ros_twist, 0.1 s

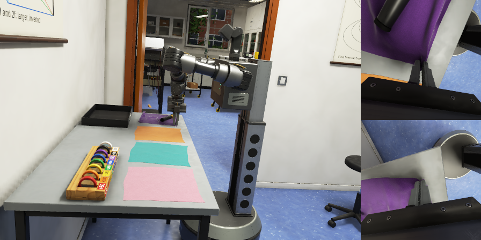R 374 -129 16, 0 0 -100, -100 5 0, 2. L 384 91 16, 0 0 -100, -100 5 0, 7. Base. Camera 546 1766 464, -11 -96 -25, -99 9 9

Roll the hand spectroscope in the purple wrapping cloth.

right_twist: {linear: {x: -0.049, y: 0.003, z: 0.000}, angular: {x: 0.00, y: 0.00, z: 0.00}}
right_gripper: {position: 0.000}
left_twist: {linear: {x: -0.046, y: 0.004, z: 0.000}, angular: {x: 0.00, y: 0.00, z: 0.00}}
left_gripper: {position: 0.004}
cmd_vel: {linear: {x: 0.000, y: 0.000}, angular: {z: 0.00}}
